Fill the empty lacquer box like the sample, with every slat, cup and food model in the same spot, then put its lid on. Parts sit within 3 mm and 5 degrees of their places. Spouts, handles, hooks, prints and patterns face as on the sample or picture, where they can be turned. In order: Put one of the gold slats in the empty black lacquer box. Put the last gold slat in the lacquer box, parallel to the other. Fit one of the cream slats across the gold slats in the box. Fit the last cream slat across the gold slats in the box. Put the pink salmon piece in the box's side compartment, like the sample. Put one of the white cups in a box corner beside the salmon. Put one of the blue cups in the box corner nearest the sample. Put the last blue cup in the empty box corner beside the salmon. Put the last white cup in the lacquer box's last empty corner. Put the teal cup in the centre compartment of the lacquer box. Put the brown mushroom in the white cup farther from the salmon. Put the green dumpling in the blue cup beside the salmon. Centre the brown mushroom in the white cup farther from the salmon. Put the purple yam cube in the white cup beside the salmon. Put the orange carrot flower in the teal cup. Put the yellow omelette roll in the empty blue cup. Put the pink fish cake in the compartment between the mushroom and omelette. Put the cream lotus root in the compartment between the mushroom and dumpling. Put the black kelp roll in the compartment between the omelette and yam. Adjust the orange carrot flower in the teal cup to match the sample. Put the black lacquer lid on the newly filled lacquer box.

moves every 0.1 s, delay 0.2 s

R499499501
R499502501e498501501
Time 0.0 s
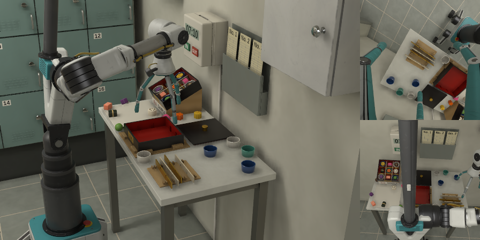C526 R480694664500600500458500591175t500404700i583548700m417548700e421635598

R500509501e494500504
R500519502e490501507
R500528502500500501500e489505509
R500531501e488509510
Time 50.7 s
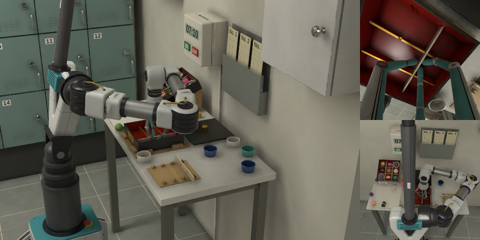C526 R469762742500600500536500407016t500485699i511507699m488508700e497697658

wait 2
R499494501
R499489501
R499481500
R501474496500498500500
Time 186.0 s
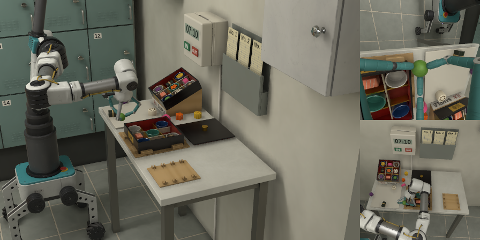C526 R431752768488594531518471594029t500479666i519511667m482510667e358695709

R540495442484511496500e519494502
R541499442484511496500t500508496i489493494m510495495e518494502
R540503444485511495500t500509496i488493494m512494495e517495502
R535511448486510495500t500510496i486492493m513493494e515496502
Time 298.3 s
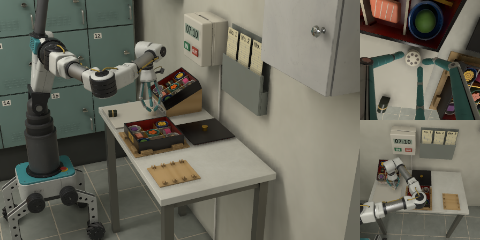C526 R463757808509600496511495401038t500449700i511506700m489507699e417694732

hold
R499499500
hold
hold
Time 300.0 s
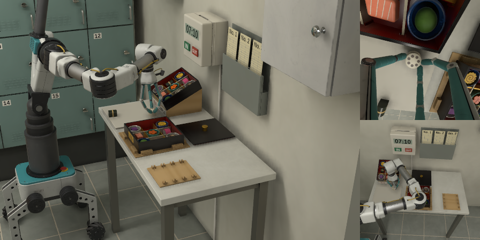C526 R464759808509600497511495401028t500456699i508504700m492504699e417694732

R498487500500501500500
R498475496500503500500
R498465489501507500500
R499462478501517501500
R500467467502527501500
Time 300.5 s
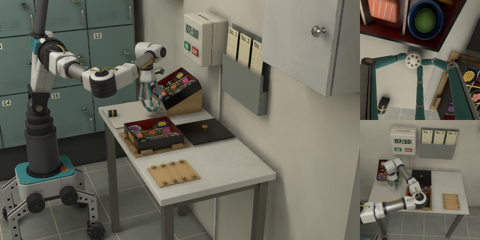C526 R463754808509600496509496401028t500456699i508504700m492504699e416693731

R502475460502535502500
R502483455501538502500
R503488453501539502500
R503493453500540501500
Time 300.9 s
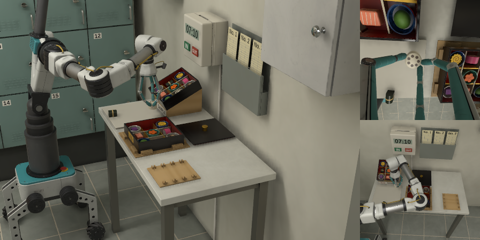C526 R464745797507600497481498402028t500456699i508504700m492504699e410691727

R503495452500540501500
R503497452500540501500
R503497452500540501500
R503497452499540500500
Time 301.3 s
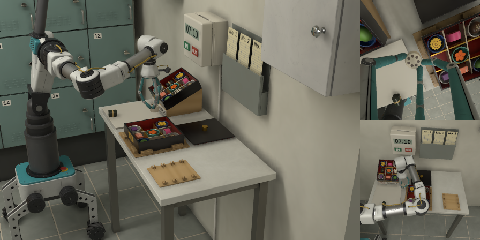C526 R465743782503600495441498420028t500456699i508504700m492504699e402690721

R503497452498540500500
R504497452498540500500
R504498452498540500500
R504498452498540500500
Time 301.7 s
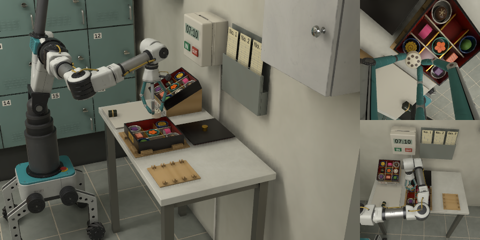C526 R466742766500600494412497453028t500456699i508504700m492504699e395689718

R503499452497540500500
R503501452497539500500
R503506453497534500500
R503511456498527500500e492502496
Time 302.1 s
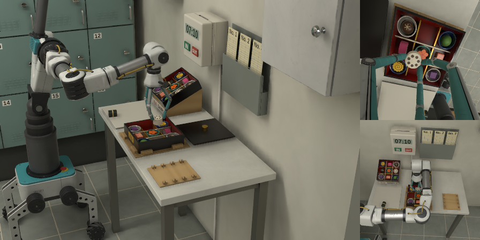C526 R467742753497600493401496490028t500456699i508504700m492504699e392688716

R502515468498517500500e495503497
R500515482499509500500e496504498
R499511493
hold
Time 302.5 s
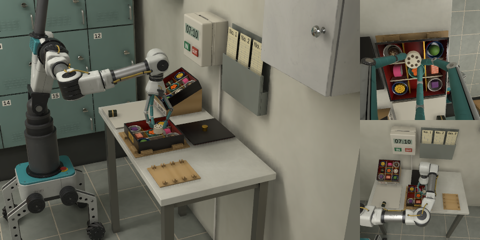C526 R468746738494600493403495523028t500456699i508504700m492504699e389689715

hold
hold
hold
R499502502
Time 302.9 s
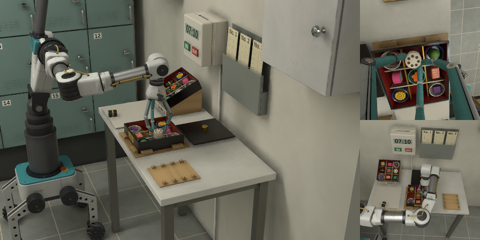C526 R468749736493599492404496526028t500456699i508504700m492504699e388689715

R499508503500501500500
R499515503
R499520503500502500500
R499520502
R499517501
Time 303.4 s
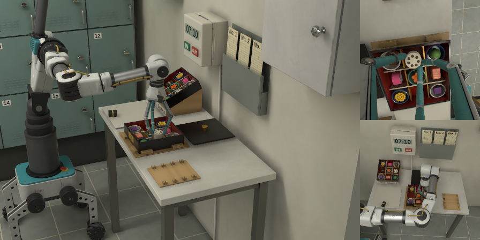C526 R468752737493599492404495527028t500456699i508504700m492504699e388689715

R499512501
R499508501
hold
hold
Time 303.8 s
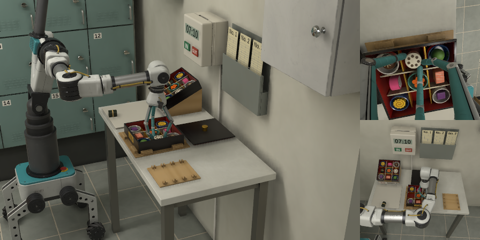C526 R468758737493599493404495528028t500456699i508504700m492504699e388689715

hold
Rt500494500i503502500m497502500
Rt500493500i504502500m496502500
Rt500492500m496502500
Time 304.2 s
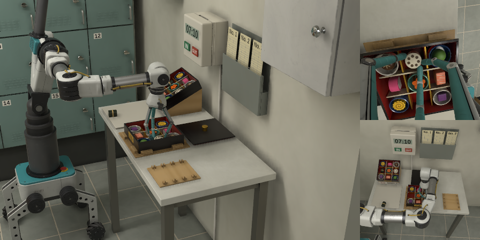C526 R468759737493599493404495528030t500455699i509505699m492505699e388689715

Rt500497500i501501500
Rm497502501
R499499501t500500501i499500501m498502502
Rt500501500i498500501m499501501
Rt500502500m500501501
Rt500503499i500500499m501501501
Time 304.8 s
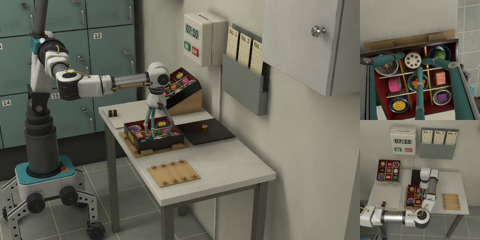C526 R468758737493599493404496528035t500451700i511506700m490506699e388689715

Rt500501500m501500501
Ri501500500m500500501
Rt500499500m498501500
Rm496501500
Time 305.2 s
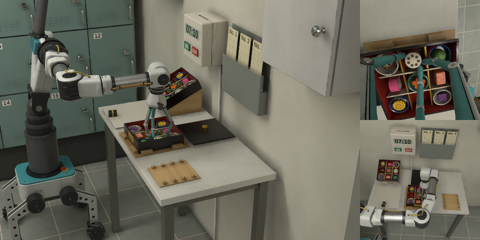C526 R468759737493599493404495528033t500453699i510506699m492505700e388689715

Rm495501500
Rm494501501
R499494501m494502501
R498489501m494502502
R496481505500498500500m495503502
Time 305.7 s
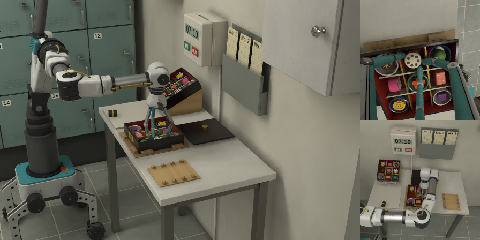C526 R468758737493599493404495528035t500452699i510506700m489505699e388689715

R492476510500495500500m500501501
R487475520500486500500m504500499
R482477527501476501500m504499499
R480482531501467501500i501501500
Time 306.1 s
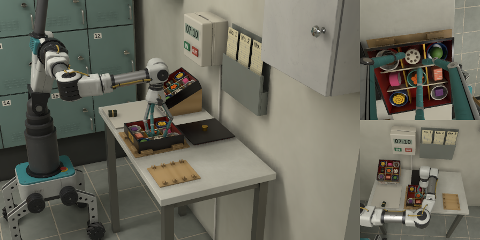C526 R467753739493599492403496525037t500452699i510506700m486507701e387689715

R479487530502461502500t500501500
R480491529502459502500
R480493528501458503500
R481494528501458503500
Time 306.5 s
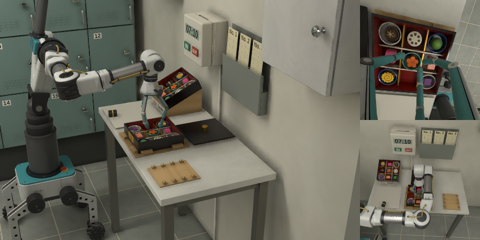C526 R462748748495600491401494490036t500453699i511506700m489507700e386688714

R481495528501458503500e500504499
R481495528501458503500
R481495529501459502500
R481496529501459502500
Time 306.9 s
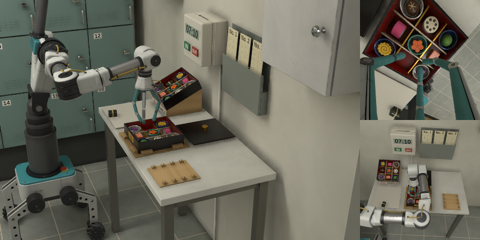C526 R456747757497599490416492446036t500453699i511507700m489507700e385688714

R481496529500458503500
R481496528500458503500
R481496528500458503500
R481495528500458503500
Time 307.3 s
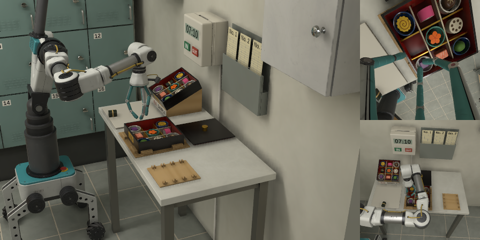C526 R451746766499599490449490414036t500453699i511507700m489507700e386689714

R481495528500458503500
R481496529499458503500
R480496529499459504500
R480496529499459504500
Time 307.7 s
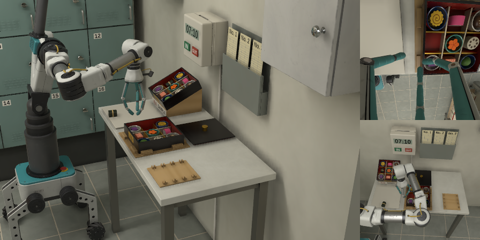C526 R444745776501599489500489401036t500453699i511507700m489507700e389689715

R480496528499459504500
R481496528499458504500
R481496528498458503500
R481495529498458503500
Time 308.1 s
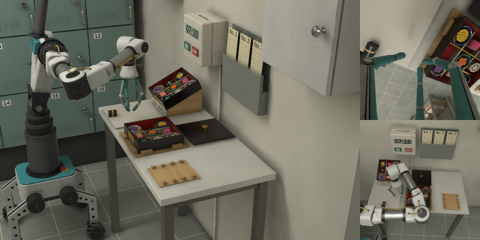C526 R439744783502599488539488409036t500453699i511507700m489507700e393689717

R481496529498458504500
R481496528498459504500
R481496528497459504500
R481496528497459504500e524499514
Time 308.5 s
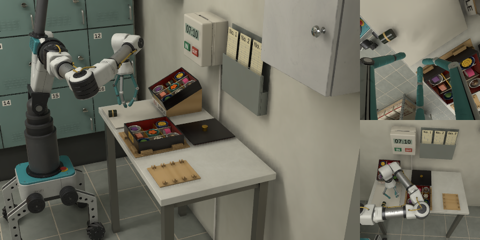C526 R433743794504599487580489441036t500453699i511507700m489507700e401689721

R481496529497458504500
R481497529497458504500
R480498529497459504500
R478501532497462504500
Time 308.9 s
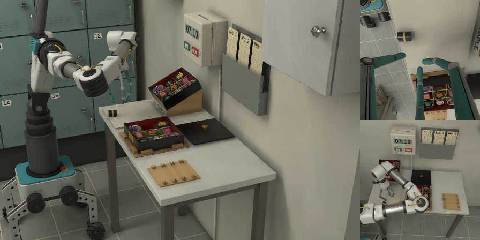C526 R428742801506599487597491477036t500453699i511507700m489507700e408689725

R476505533497467504500
R481510527498477503500
R487513517499487502500
R493510508
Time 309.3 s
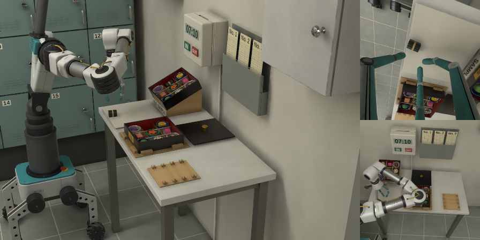C526 R421744812508599486598495521036t500453699i511507700m489507700e422690736

hold
R498502501
hold
hold
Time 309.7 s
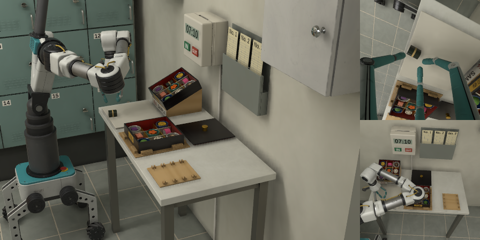C526 R420746814507599486597496526036t500453699i511507700m489507700e423691738

hold
Rt500495500
hold
hold
hold
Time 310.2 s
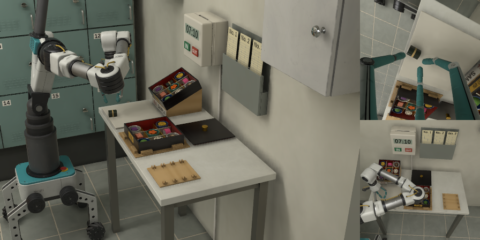C526 R420747814507599486597496526038t500450699i511507700m489507700e423691738

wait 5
R499503500
R499508499
R499517498
R499523497499501500500
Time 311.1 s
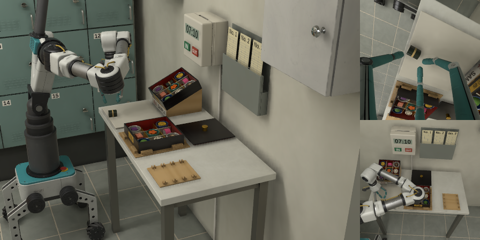C526 R420748814507599486597496526039t500448699i511507700m489507700e423691737

R500525497
R500522497
R499517498
R499512498
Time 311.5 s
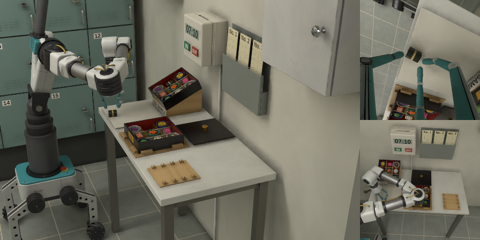C526 R420754813507599485597497525039t500448699i511507700m489507700e422693736

hold
hold
hold
hold
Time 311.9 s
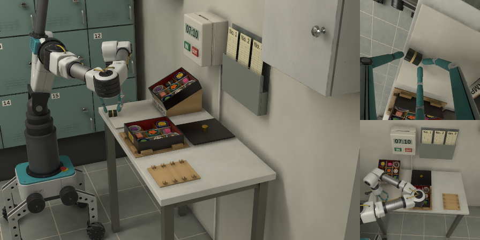C526 R420758812507599485597497525039t500448699i511507700m489507700e420695735

Rt500508500i496498500m504498500
hold
Rt500507500
Rt500507500
Rt500507500i498497499m502498499
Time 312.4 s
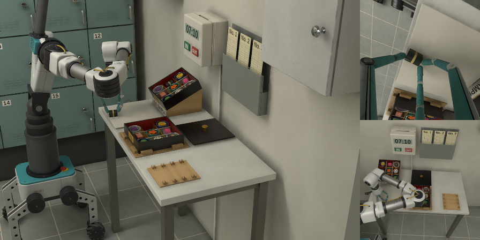C526 R420758812507599485597497525030t500456699i508506700m492506700e420695735

Rt500508499i498496498m502496498
Rt500509499i498495498m502495498
Ri498494498m502493498
Ri497492498m503492498
Ri496492498
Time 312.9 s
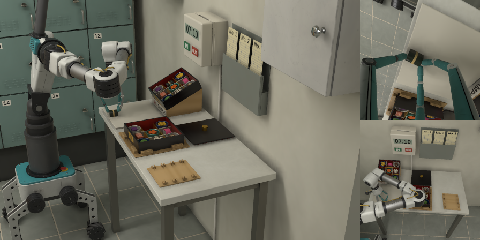C526 R420758812507599485597497525029t500457700i508505700m492505699e420695735

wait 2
R498494502
R499487501
R503478497501505499500
R508471491502511499500
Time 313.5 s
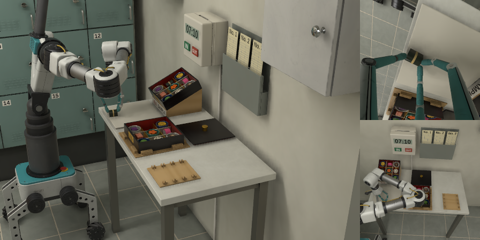C526 R420758812507599485597497525028t500457700i508505700m492505699e420695735

R512473485504522498500
R514479481505530498500
R515485480506537497500
R515489479506539498500
